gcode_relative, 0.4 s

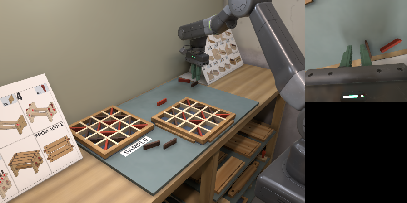R 685 -204 79, -1 0 -100, 100 -8 -1, 18. Base. Camera -85 767 575, 66 -59 -46, -67 -74 -1

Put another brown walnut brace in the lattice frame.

G91 G1 X29.5 Y-31.0 Z-14.2 A0.1 B0.0 C11.9 S17.8
